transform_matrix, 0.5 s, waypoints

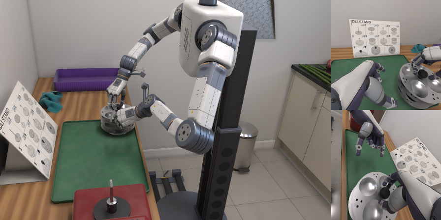R 400 -159 141, 0 -1 -100, 68 73 -1, 39, tips 15 20 124, 24 73 125, 6 74 125, -9 39 64, -21 39 59. L 386 -8 147, 7 -64 -77, -99 -11 0, 61, tips 15 5 124, 15 -98 125, 6 -44 74, -10 -41 66, -22 -39 60. Base. Camera 466 1201 862, -20 -86 -48, -98 19 6
right matrix: -0.734 0.679 -0.001 0.400 0.679 0.734 -0.013 -0.159 -0.008 -0.010 -1.000 0.141; gripper: 0.039; thumb: 0.015 0.020 0.124; index: 0.024 0.073 0.125; middle: 0.006 0.074 0.125; ring: -0.009 0.039 0.064; little: -0.021 0.039 0.059
left matrix: 0.087 -0.993 0.074 0.386 -0.762 -0.114 -0.637 -0.008 0.641 -0.001 -0.767 0.147; gripper: 0.061; thumb: 0.015 0.005 0.124; index: 0.015 -0.098 0.125; middle: 0.006 -0.044 0.074; ring: -0.010 -0.041 0.066; little: -0.022 -0.039 0.060
base: 0.000 0.000 0.000

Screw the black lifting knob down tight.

right matrix: -1.000 -0.025 -0.001 0.402 -0.025 1.000 -0.007 -0.158 0.001 -0.007 -1.000 0.142; ring: -0.010 0.040 0.066; little: -0.021 0.039 0.060
left matrix: 0.087 -0.994 0.073 0.386 -0.762 -0.114 -0.637 -0.007 0.642 0.000 -0.767 0.147; index: 0.015 -0.099 0.125; little: -0.021 -0.039 0.060
base: 0.000 0.000 0.001
